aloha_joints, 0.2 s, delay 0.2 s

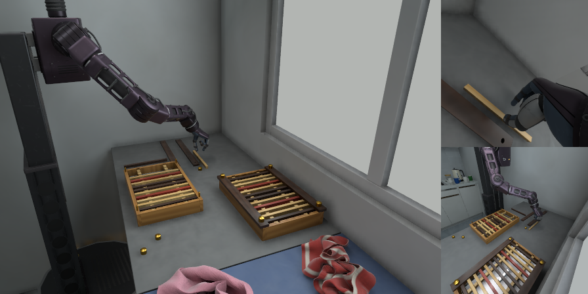R joints 36 25 -59 70 19 -55 56, 540 -138 59, -11 3 -99, 98 -14 -11, 10, tips 13 23 104, 13 55 105, 6 36 62, -8 34 55, -18 33 50. Torso joints 850. Base. Camera -52 -1330 614, 47 80 -38, 86 -51 -1
[0.620, 0.443, -1.030, 1.214, 0.332, -0.955, 0.974, 0.13, 0.013, 0.023, 0.104, 0.013, 0.055, 0.105, 0.006, 0.036, 0.062, -0.008, 0.034, 0.055, -0.018, 0.033, 0.050, 0.850, 0.000, 0.000, 0.000]

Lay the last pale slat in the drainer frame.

[0.611, 0.411, -1.031, 1.145, 0.297, -0.909, 0.987, 0.13, 0.012, 0.023, 0.104, 0.013, 0.055, 0.105, 0.006, 0.037, 0.061, -0.008, 0.034, 0.055, -0.018, 0.033, 0.050, 0.850, 0.000, 0.000, 0.000]
